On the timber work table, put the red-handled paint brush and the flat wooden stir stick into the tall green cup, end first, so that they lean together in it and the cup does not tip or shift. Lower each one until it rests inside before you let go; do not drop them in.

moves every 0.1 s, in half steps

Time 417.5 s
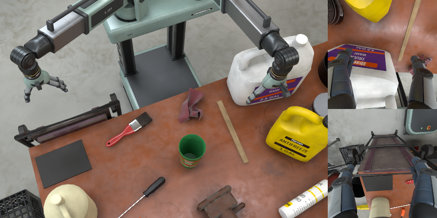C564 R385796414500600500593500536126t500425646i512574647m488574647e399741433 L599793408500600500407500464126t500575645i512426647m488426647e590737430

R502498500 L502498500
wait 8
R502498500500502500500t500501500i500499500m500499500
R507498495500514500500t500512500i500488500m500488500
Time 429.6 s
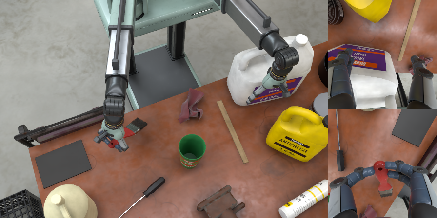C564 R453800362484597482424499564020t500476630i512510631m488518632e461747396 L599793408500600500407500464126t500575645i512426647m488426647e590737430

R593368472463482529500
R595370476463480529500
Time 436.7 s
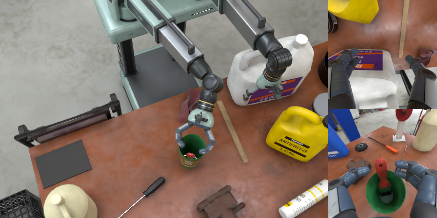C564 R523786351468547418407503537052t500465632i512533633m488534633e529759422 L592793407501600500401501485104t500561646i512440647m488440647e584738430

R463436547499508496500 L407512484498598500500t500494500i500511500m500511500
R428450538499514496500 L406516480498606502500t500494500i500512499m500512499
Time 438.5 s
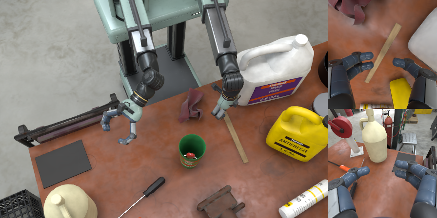C564 R454781362440547435428503569052t500465632i512533633m488534633e485755425 L563819404506600505580492560038t500529630i512474630m488474630e557759426

L510568556522586513500
L506558552518568515500
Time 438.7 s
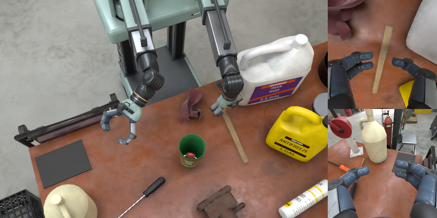C564 R454781362440547435428503569052t500465632i512533633m488534633e485755425 L564824408505599509592492538037t500528630i512474630m488474630e558764428

L504544541514552512500
L502528527509532509500
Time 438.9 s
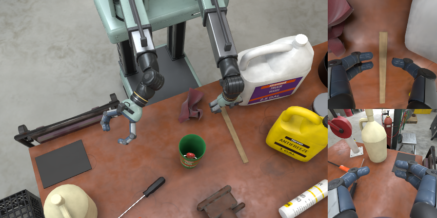C564 R454781362440547435428503569052t500465632i512533633m488534633e485755425 L564829412503599513597494522037t500528630i512474630m488474630e559768429

L502516516507518505500
L501506508504508503500
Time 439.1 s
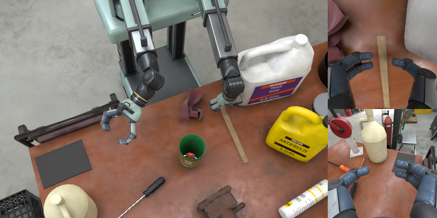C564 R454781362440547435428503569052t500465632i512533633m488534633e485755425 L564831414502599515599496515037t500528630i512474630m488474630e560770429

hold
hold
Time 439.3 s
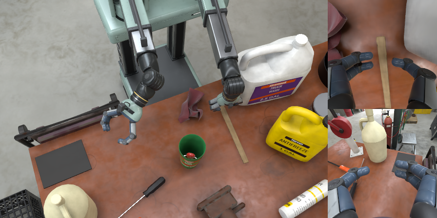C564 R454781362440547435428503569052t500465632i512533633m488534633e485755425 L564831414502599516599496514037t500528630i512474630m488474630e560770429

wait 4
L502496500
hold
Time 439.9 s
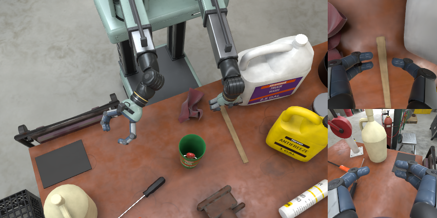C564 R454781362440547435428503569052t500465632i512533633m488534633e485755425 L564831414502599516599496514037t500528630i512474630m488474630e560770429

hold
hold
L500508500
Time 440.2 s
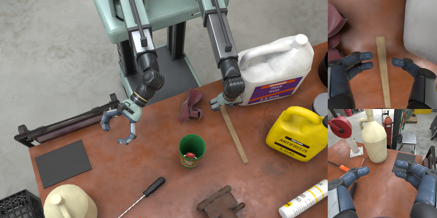C564 R454781362440547435428503569052t500465632i512533633m488534633e485755425 L565831414502599516599496514037t500528630i512474630m488474630e560770429

L500518500
L502530500
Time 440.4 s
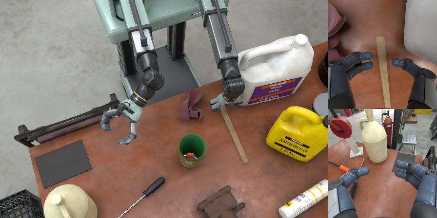C564 R454781362440547435428503569052t500465632i512533633m488534633e485755425 L565832414502599516599496514037t500528630i512474630m488474630e560771429

L502536500
L502540500
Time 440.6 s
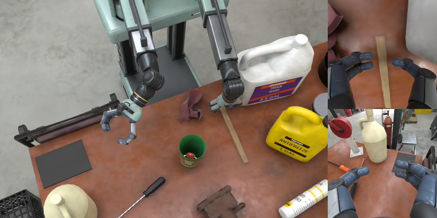C564 R454781362440547435428503569052t500465632i512533633m488534633e485755425 L565834414502599516599496514037t500528630i512474630m488474630e560773429

L502538500
L500530502
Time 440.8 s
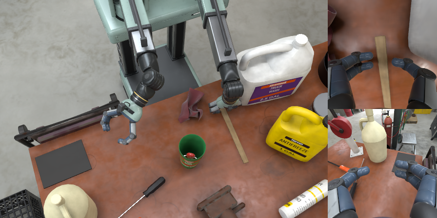C564 R454781362440547435428503569052t500465632i512533633m488534633e485755425 L565838414502599516599496514037t500528630i512474630m488474630e560776429

L500524502
hold
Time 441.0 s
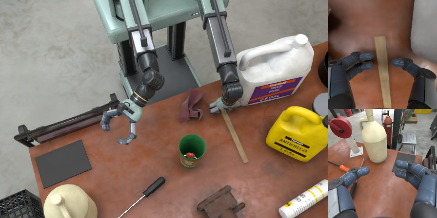C564 R454781362440547435428503569052t500465632i512533633m488534633e485755425 L565840414502599516599496514037t500528630i512474630m488474630e560778429

L500506500
hold
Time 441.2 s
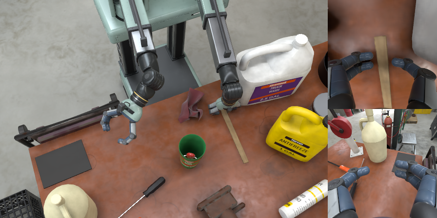C564 R454781362440547435428503569052t500465632i512533633m488534633e485755425 L565841414501599516599496514037t500528630i512474630m488474630e560778429

hold
Lt500495500i500505500m500504501
hold
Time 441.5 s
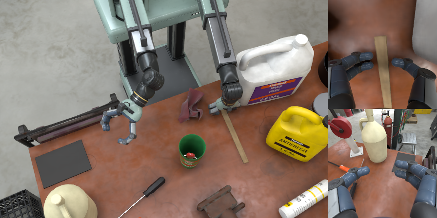C564 R454781362440547435428503569052t500465632i512533633m488534633e485755425 L565841414501599516599496514035t500527630i512475630m488475630e560778429

Li500505500m500504501
Lt500497500i500505500m500504501
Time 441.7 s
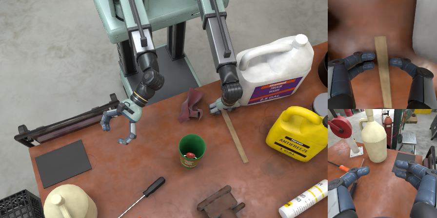C564 R454781362440547435428503569052t500465632i512533633m488534633e485755425 L565841414501599516599496514029t500523630i512478630m488478630e560778429

Li500505500m500504501
Lt500497500i500505500m500504501
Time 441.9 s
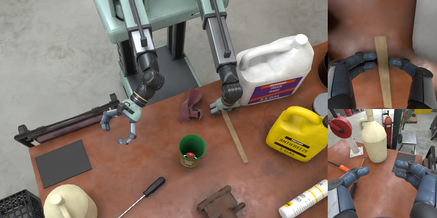C564 R454781362440547435428503569052t500465632i512533633m488534633e485755425 L565841414501599516599496514025t500522630i512481630m488480630e560779429

Lt500497499i500505500m500504500
Lt500496499i500505500m500505500
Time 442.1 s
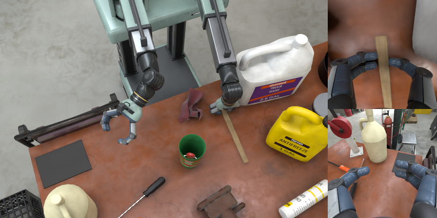C564 R454781362440547435428503569052t500465632i512533633m488534633e485755425 L565841414501599516599496514022t500521630i512483631m488482630e560779429

Lt500501500i500500499
Lm500504501
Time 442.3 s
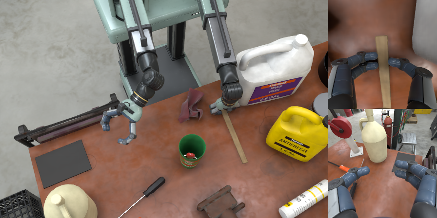C564 R454781362440547435428503569052t500465632i512533633m488534633e485755425 L565841414502599516599496514020t500521630i512483631m488485630e560778429

Li500500499m500502500
Lt500497499i500502500m500501500
Lt500495498i500504499m500501499
hold
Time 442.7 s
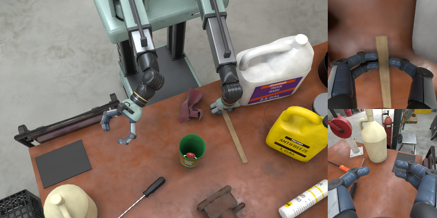C564 R454781362440547435428503569052t500465632i512533633m488534633e485755425 L565841414502599516599496514020t500521630i512483631m488486630e560779429

Lt500495498
Lm500502499
Lt500494498i500505498
Lm500503499
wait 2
L500496500
L500492500
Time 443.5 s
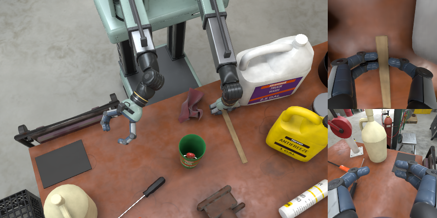C564 R454781362440547435428503569052t500465632i512533633m488534633e485755425 L565841414502599516599496514019t500521630i512483631m488486630e560778429

L500484500
L501474496498498500500
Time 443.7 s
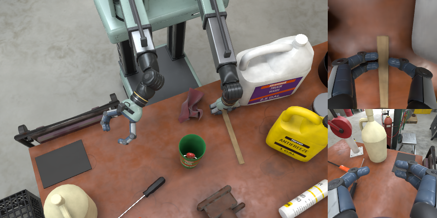C564 R454781362440547435428503569052t500465632i512533633m488534633e485755425 L565840414502599516599496514019t500520630i512484630m488485630e560778429

L498458488494490497500
L494440475489482494500
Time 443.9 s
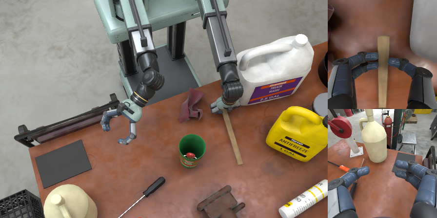C564 R454781362440547435428503569052t500465632i512533633m488534633e485755425 L565838414502599515599496515018t500520630i512485630m488485631e560776429

L486418459482468495500
L478398446476456496500
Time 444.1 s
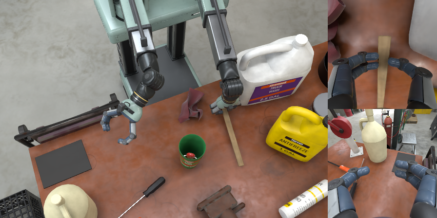C564 R454781362440547435428503569052t500465632i512533633m488534633e485755425 L564832411503599511597495523018t500520630i512485630m488485631e559771429

L465386436469442505500t500494497i500504499m500505498
L452378430465434515500
